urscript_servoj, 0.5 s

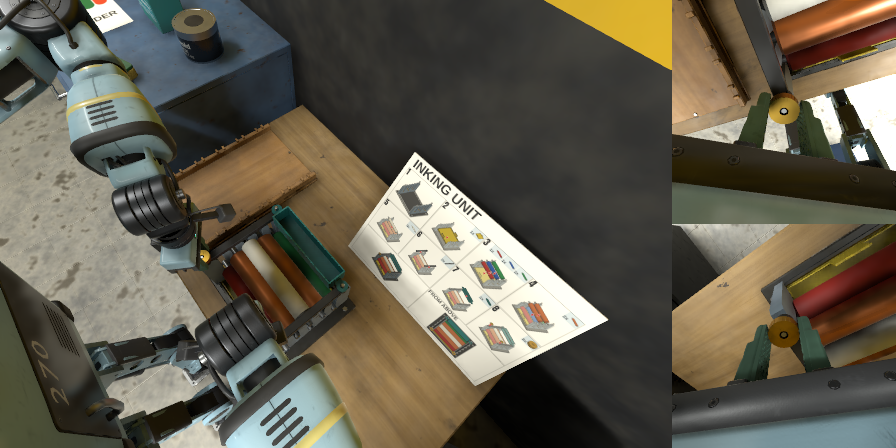R joints 104 48 -99 136 -98 84 107, 310 -175 146, 0 0 -100, 31 95 0, 29. L joints 114 20 -107 125 89 -74 -108, 310 48 146, 0 0 -100, -53 -85 0, 29. Torso joints 486. Base. Camera 355 -276 744, 31 32 -89, 77 -64 4
servoj([1.8185, 0.8353, -1.7316, 2.3818, -1.7022, 1.4603, 1.8680]) # right
rq_move(187) # right
servoj([1.9904, 0.3545, -1.8736, 2.1808, 1.5537, -1.2849, -1.8890]) # left
rq_move(188) # left
set_torso([0.486])
set_base([0.000, 0.000, 0.0000])

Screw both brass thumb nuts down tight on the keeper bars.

servoj([1.8057, 0.8342, -1.7135, 2.3828, -1.6986, 1.4810, 2.5601]) # right
rq_move(198) # right
servoj([1.9966, 0.3558, -1.8758, 2.1818, 1.5556, -1.2849, -2.5807]) # left
rq_move(198) # left
set_base([0.000, 0.000, 0.0001])
